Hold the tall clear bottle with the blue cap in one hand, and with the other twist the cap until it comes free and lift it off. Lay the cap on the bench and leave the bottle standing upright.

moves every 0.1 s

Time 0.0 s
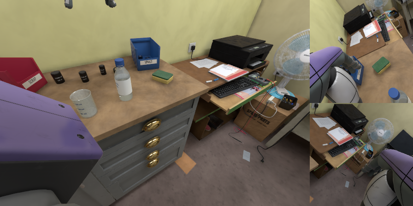C540 R555493309500600500571500570096t515488623i521606624m504606625r487607622e572483236 L460504359500600500429500430096t515512623i521394624m504394625r487393622e404507307

Lm500501500r500501500
R497503502501499502500t500505501i500495501m500495500r500495500 L501501500500503500500t500494501i500506501m500506500r500506500
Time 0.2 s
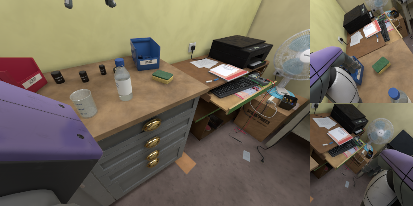C540 R555493309500600500571500570096t515488623i521605624m504606625r487607622e572483236 L460504359500600500429500430096t515512623i521395624m504394625r487394622e404507307

R492508505503499504500 L502503501500507500500t500489501i500511501m500512500r500512500
R484517511506497508500i500495501m500495500r500495500 L505507501500514500500t500488501i500512501m500512500r500512500
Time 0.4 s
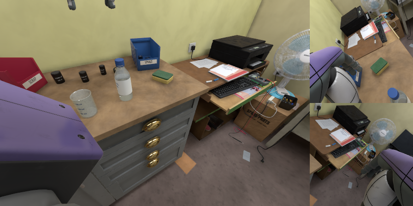C540 R553495310496600503570500571094t515493624i521601625m504602625r488602622e572484236 L460504359500600500424500435086t515504624i521403626m504402625r487402622e404508307

R476525516509496511500t500503501m500499500r500497500 L507510502500521500500t500487500i500512500m500512500r500512500
R470532520511495514500t500509502i500495501m500498500 L508512502500527500500t500488500i500511500m500512500r500512500
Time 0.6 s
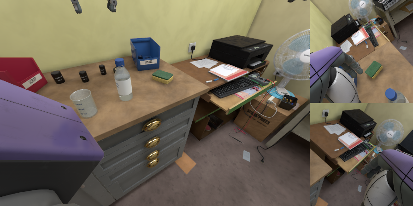C540 R547500314488599510568501574091t515494625i521600626m504601625r488600622e575487237 L462507359500600500415500448072t515497624i521410626m504409625r488409622e405509309

R466537523513494517500t500502500i500499500m500498500 L509514502500532500500t500489500i500511500m500511500r500511500
R463539524514493519500t500505500i500498500 L510515502500534500500i500503500m500502500r500506500
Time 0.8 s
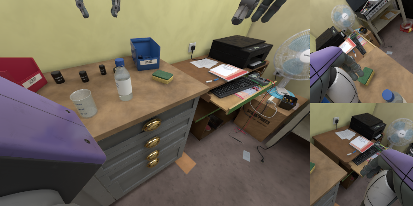C540 R539508319475595518564502577086t515498625i521597626m504600625r488600622e579494239 L464509360500600500405500469058t515490624i521417626m504416625r488416622e407510312

R462540525515493519500t500510501i500495501m500496500 L510516502500534500500t501479498i500510499m500505499r500503500
R461542525515494519500t500497499i500501499m500499500 L509516502500534500500t499500500i500501500m500501500
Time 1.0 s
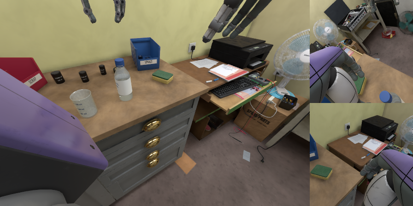C540 R530516325462589526560502580078t515503626i521595626m504598625r488600622e582502242 L466513360500600500400500493046t516480624i521421625m504417625r488417622e409510313

R462542525515494519500i500502499 L509516502500534500500t501488498i500509499m500507499r500501500
R462542525515493519500i500504499 L508516502500534500500t499508500i500497500m500501500
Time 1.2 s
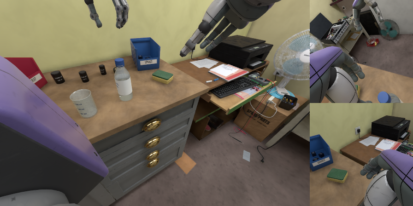C540 R522524330450580533556501583086t515497624i521598625m504598625r488600622e584511244 L468516360500600500401500517043t515480624i521423625m504420625r488418622e412507315

R462543525515493519500 L508517502500534500500t500506500
R461544525515493519500t500499500 L508517502500535500500m500498501
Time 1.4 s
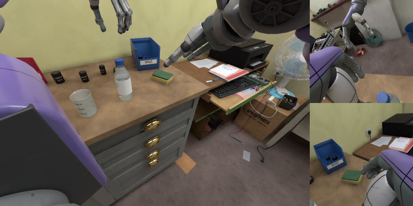C540 R514532335438569538552500586088t515495624i521599625m504598625r488600622e585522247 L469520361500600500409500540051t515485624i521420625m504420625r488418622e415505317

R461544525515493519500 L507518502500535500500
R462544525515494518500 L506518501500535500500
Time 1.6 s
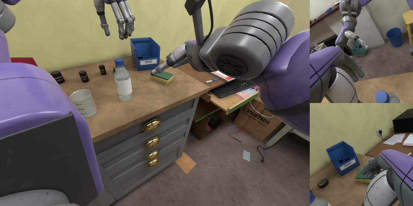C540 R506541340428556541548497588088t515495624i521599625m504598625r488600622e583534250 L470523361500600500421500562053t515487624i521419625m504419625r488418622e420502320

R461547525515494519500 L506518501500535500500
R464544523514494517500e473559505 L505517501500532500500e527484507
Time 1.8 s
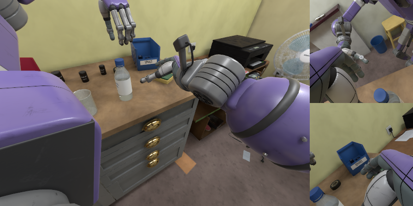C540 R498549345419541542544495590088t515495624i521599625m504598625r488600622e578549252 L472527361500600500438500579054t515487624i521419625m504419626r488418622e426501322

R467541521513495516500e472548503 L504516501500530500500e529473500
R473534516511496513500e473540502 L502512500501524500500e527470496
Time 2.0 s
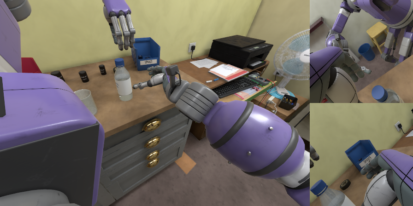C540 R491556349414529542542491591088t515495624i521599625m504598625r488600622e573558253 L472530361500600499456500590054t515487624i521419625m504419626r488418622e431496323

R481526510507497509500e474538498 L501508500501517500500e522478496
R490516507504499505500 L500505500500510500500e514487497
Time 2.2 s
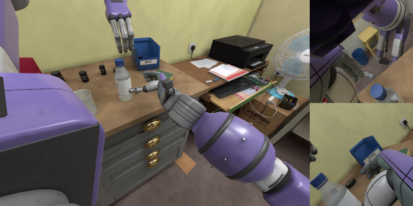C540 R487561351412522541540490591088t515495624i521599625m504598625r488600622e568566253 L473531361500600500465500594054t515487624i521419625m504419626r488418622e436491322

R497506504502500502500 L500502501500504500500
R500501501
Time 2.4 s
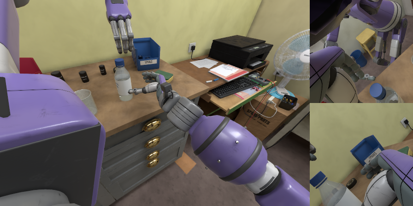C540 R487561352412521542540489591088t515495624i521599625m504598625r488600622e565569252 L473532361500600500467500594054t515487624i521419625m504419626r488418622e438490322

hold
Rt500501500i500499500m500499500 Lt500499500i500501500m500501499
R496501502t500507500i500494500m500494500r500494500 L498502498500501500500t500494500i500505500m500505499r500505500
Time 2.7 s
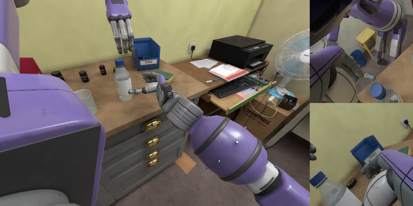C540 R487561352412521542540489591088t515495624i521598625m504598625r488600622e565569252 L473532361500600500467500594053t515487624i521419625m504419625r488418622e438490322

R489501506t500506500i500489500m500490500r500489500 L496505495500503500500m500505500
R481502509t500505500i500495500m500495500e478507508 L494511494500504500500i500505500m500504500r500505500
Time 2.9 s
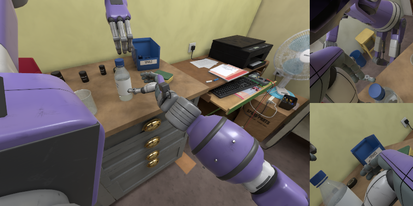C540 R485562353412521542540489591077t515500624i521593625m504593625r488594622e563569253 L472533361500600500468500595046t515483624i521423625m504423625r488422622e436490321

R475503511t500505500i500495500m500495500r500495500e470510509 L494517495500505500500i500501500m500499500r500503500
R475504512t500505500i500498500m500499500r500498500e468510508 L496520497500506500500t501490499i500505500m500502500
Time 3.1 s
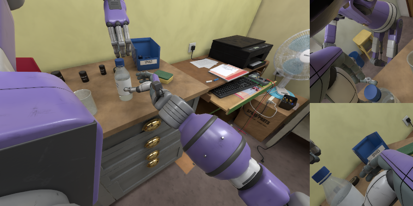C540 R480562355412521542540489591073t515502624i521590625m504590625r488589622e558571255 L471536359500600500472500596043t515482624i521424625m504424625r488424622e434491321

R476503512t500513500i500493500m500496500r500496500e469507507 L498519498500506500500t500499500i500501500m500501500r500503500
R481502509t500504500i500496500m500496500e474505505 L500515499500504500500t500494500i500505500m500503500r500503500
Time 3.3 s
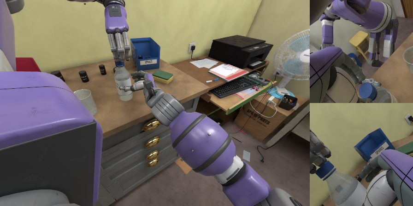C540 R475563357412521542540489591066t515507624i521587625m504589625r488588622e551573256 L470540359500600500476500597036t516477624i521427625m504424625r488425622e433493322

R486501506t500504500i500497500m500497500e482503503 L500510500500503500500t499502500i500501500
R492501504t500498500i500501500m500498500e489502502 L500506500t500497500i500502500m500501500
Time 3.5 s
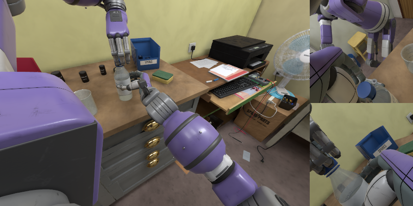C540 R472563359412521542540489591061t515509624i521585625m504586625r488586622e548573257 L470542359500600500478500598034t515477624i521428625m504426625r488427622e433493322

Ri500501500 Lt501488498i500507499m500504500
L500501500t500500501i500501500m500500501
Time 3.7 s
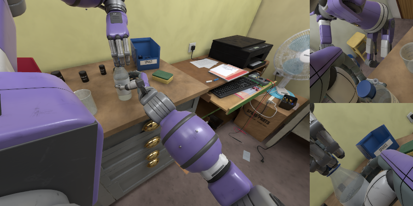C540 R471563359412521542540489591062t515508624i521585625m504585625r488585622e546573257 L470543359500600500478500598031t515474624i521430625m504426625r488427622e433493322

Rt499499500i500499500 Lt500503500r500501500
Ri500495500m500495500r500495500 Lm500504500r500505500
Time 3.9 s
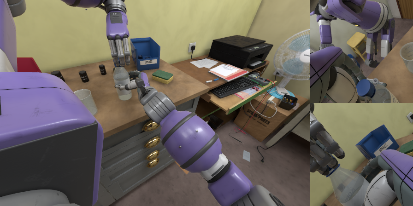C540 R471563359412521542540489591062t515508624i521585625m504585625r488585622e546573257 L470543359500600500478500598032t515475624i521430625m504427626r488427622e433494322

Lt500502500
Ri500495500m500495500r500495500 Lt500501500m500506499r500505500
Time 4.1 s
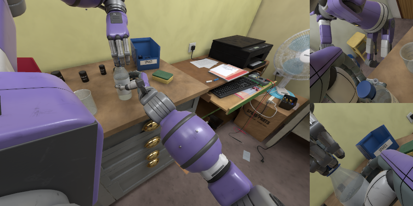C540 R471563359412521542540489591059t515508624i521581625m504582625r488582622e546573257 L470543359500600500478500598033t515478624i521430625m504430625r488431622e433494322

Ri500495500m500495500r500495500 Lm500505500r500505500
Ri500495500m500495500r500495500 Lm500505500r500505500
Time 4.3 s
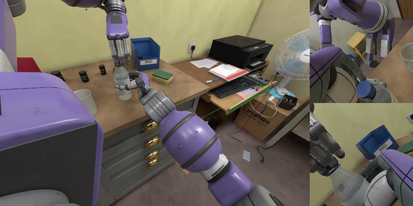C540 R471563359412521542540489591057t515508624i521580625m504579625r488579622e546573257 L470543359500600500478500598032t515478624i521429625m504433625r488433622e433494322

Ri500501500m500495500r500495500 Lm500504500r500505500
Ri500502500m500495500r500495500 Lm500505500r500505500
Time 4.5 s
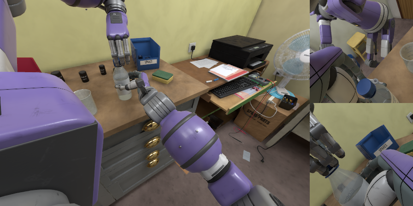C540 R471563359412521542540489591055t514507624i521578626m504577625r488576622e546573257 L470543359500600500478500598030t515478624i521429625m504436625r488437622e433494322

Rt501506500i500497500m500499500r500496500 Lm500505500r500505500
Rt501516499i500490499m500497499r500497500 Lm500505500r500505500
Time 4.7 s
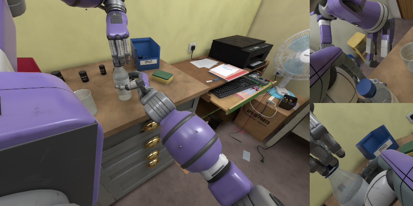C540 R471563359412521542540489591055t515508624i521579626m504576626r488573622e546573257 L470543359500600500478500598029t515478624i521429625m504439625r488440622e433494322

Rt502525497i500485498m500494498 Lm500505500r500505500
Rt501525497i500486498m500492498r500496499 Lm500505500r500505500
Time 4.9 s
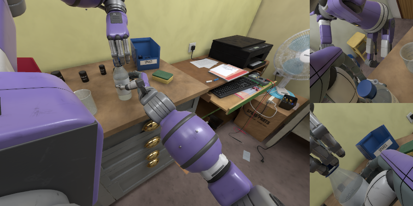C540 R471563359412521542540489591050t515511624i521577626m504576625r488573622e546573257 L470543359500600500478500598027t515478624i521429625m504441625r488443622e433494322

Rt501526496i499483497m500489497r500495499 Lt500495500i500502500m500501500r500497500
Lt501487498i500506499m500502498
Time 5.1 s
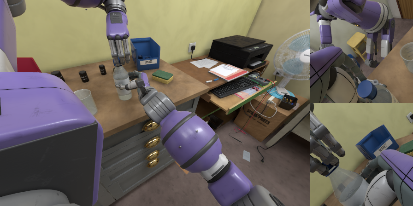C540 R471563359412521542540489591048t515512624i521576626m504575625r488572622e546573257 L470543359500600500478500598026t515478624i521430625m504443626r488445622e433494322

Lt501486497i500507499
Ri500485497r500496499 Lt501492498i500503499m500503498
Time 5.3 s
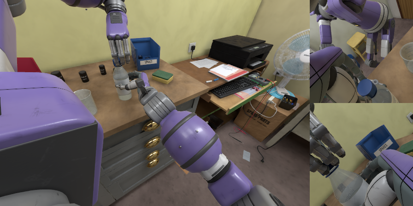C540 R471563359412521542540489591047t515511625i521574625m504574625r487571621e546573257 L470543359500600500478500598021t515473624i521432625m504442625r488440622e433494322

Lt500491498i500506499m500507498r500502500
Lt501489498i500508499
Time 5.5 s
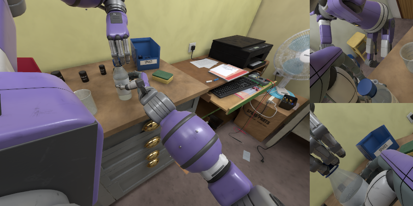C540 R471563359412521542540489591047t515511625i521574625m504573625r487571621e546573257 L470543359500600500478500598020t515473624i521432625m504443625r488440622e433494322

Lt501486497i499509498
hold
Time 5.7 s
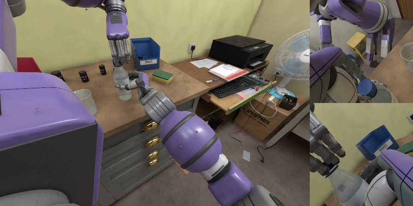C540 R471563359412521542540489591047t515511625i521574625m504573625r487571621e546573257 L470543359500600500478500598018t515473624i521433625m504445625r488442622e433494322

Lt501494498i500504499m500501499
Lt500501500i501500500m500499500r500499500
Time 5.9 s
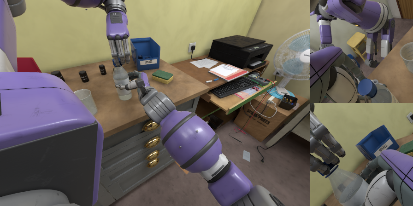C540 R471563359412521542540489591047t515511625i521574625m504573625r487571621e546573257 L470543359500600500478500598018t515473624i521433625m504445625r488442622e433494322

Lt500502500i501499500m500498500r500498500
Lt500502500i500498500m500498500r500497500
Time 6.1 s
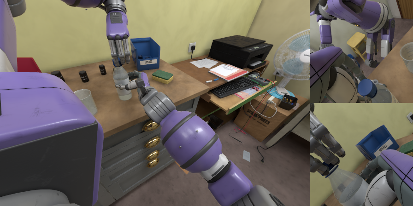C540 R471563359412521542540489591047t515511625i521574625m504573625r487571621e546573257 L470543359500600500478500598021t515475624i522432625m504444625r488441622e433494322

Lt500502500i500497500m500497500r500497500
Lt500503500i500496500m500496500r500496500
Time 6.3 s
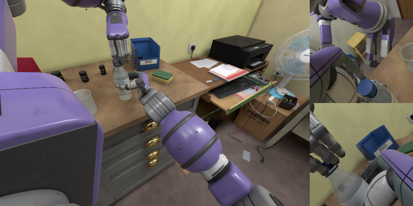C540 R471563359412521542540489591047t515511625i521574625m504573625r487571621e546573257 L470543359500600500478500598024t515476624i522431625m504443625r488440622e433494322

Lt500507500i500493500m500487500r500490500
Rt500526495m500492498 Lt500506500i499495500m500484500r500489500
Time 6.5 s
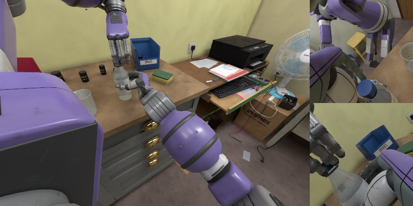C540 R471563359412521542540489591047t515511625i521574625m504573625r487571621e546573257 L470543359500600500478500598030t515478624i522428625m503438625r488436622e433494322

Lt500503500i499499500r500490500
Lt500499500
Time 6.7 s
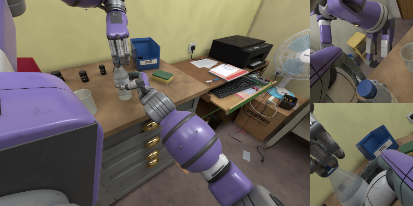C540 R471563359412521542540489591047t515512624i521574625m504573625r487571621e546573257 L470543359500600500478500598040t515482624i521425625m503427625r488428622e433494322

Li500501500
hold
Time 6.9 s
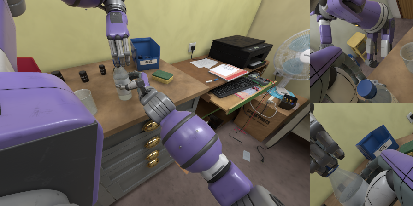C540 R471563359412521542540489591047t515512624i521574625m504573625r487571621e546573257 L470543359500600500478500598039t515480624i521426625m503426625r488426622e433494322

hold
L498500500
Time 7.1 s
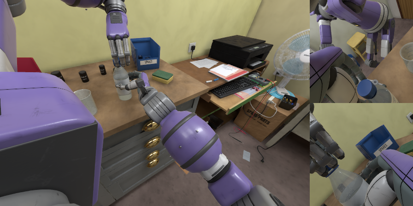C540 R471563359412521542540489591047t515512624i521574625m504573625r487571621e546573257 L470543359500600500478500598039t515480624i521426625m503426625r488426622e433494322

L496500500
L495500500
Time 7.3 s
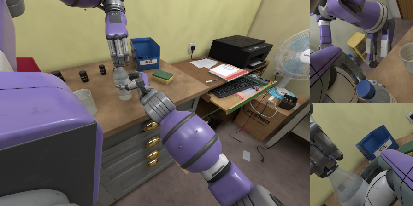C540 R471563359412521542540489591047t515512624i521574625m504573625r487571621e546573257 L469543359500600500478500598039t515480624i521426625m503426625r488426622e432494322

L496500500
L498500500
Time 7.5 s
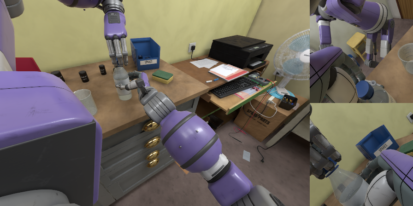C540 R471563359412521542540489591047t515512624i521574625m504573625r487571621e546573257 L469543359500600500478500598039t515480624i521426625m503426625r488426622e432494322

L499500500
hold
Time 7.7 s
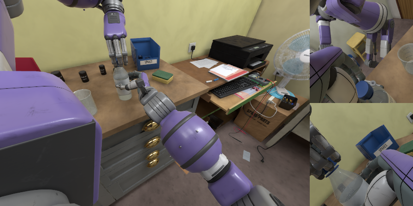C540 R471563359412521542540489591047t515512624i521574625m504573625r487571621e546573257 L468543359500600500478500598039t515480624i521426625m503426625r488426622e432494322

Lt500496500i500505500m501504500r500505500
hold
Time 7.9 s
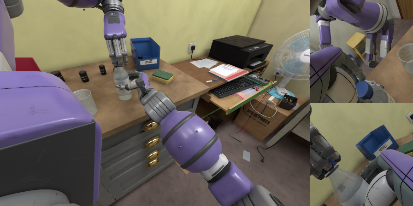C540 R471563359412521542540489591047t515512624i521574625m504573625r487571621e546573257 L468543359500600500478500598035t515478624i521429625m504427625r488428622e432494322

Lr500506500
Lt500497500i500505500m500504500r500506500
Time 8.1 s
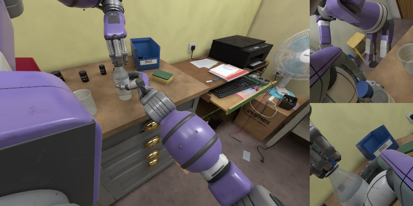C540 R471563359412521542540489591047t515512624i521574625m504573625r487571621e546573257 L468543359500600500478500598031t515476624i521431625m504429625r488432622e432494322

Lt500497500r500506500
Li500505500m500504500r500506500
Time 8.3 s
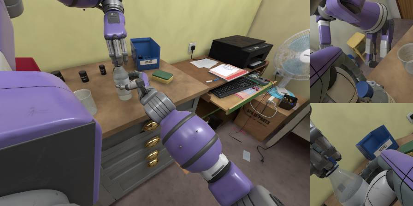C540 R471563359412521542540489591047t515512624i521574625m504573625r487571621e546573257 L468543359500600500478500598028t515475624i521433626m504432625r488436622e432494322

Lt500501500i500499500m500504501r500506500
Li500499500m500504501r500506500
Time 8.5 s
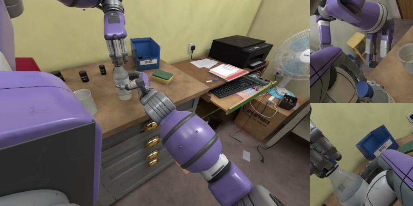C540 R471563359412521542540489591047t515512624i521574625m504573625r487571621e546573257 L468543359500600500478500598027t515476624i521433626m504434625r488439622e432494322

Rt499526496 Lm500504500r500506500
Lt500495499i500504499m500501499r500499500
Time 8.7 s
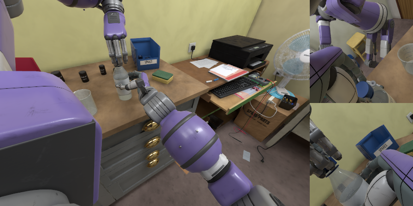C540 R471563359412521542540489591047t515512624i521574626m504573625r487571621e546573257 L468543359500600500478500598028t515476624i521432626m504435626r488443622e432494322

Lt501488497i500508498m500502498
Lt501488498
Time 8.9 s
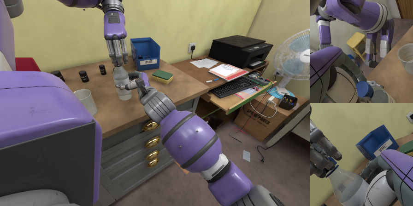C540 R471563359412521542540489591047t515512624i521574625m504573625r487571621e546573257 L468543359500600500478500598025t515474624i521434625m504435625r488440622e432494322

Lt501488497i499508498m500504498
Lt501487497i499509498m500505499
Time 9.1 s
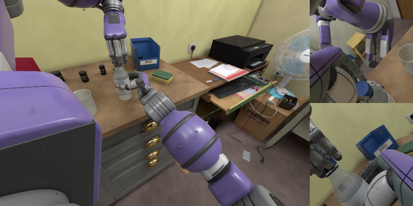C540 R471563359412521542540489591047t514512624i521574625m504573625r487571621e546573257 L468543359500600500478500598024t515473624i521434625m504435625r488439622e432494322

Lt501486496i499510497
Lt502485496i500511497m500506498
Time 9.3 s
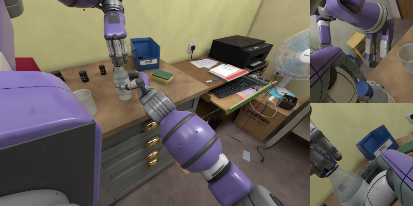C540 R471563359412521542540489591047t514512624i521574625m504573625r487571621e546573257 L468543359500600500478500598024t515473624i521434625m504435625r488439622e432494322

Lm500506498r500501500
L500500500500497500500t502483496i499512497
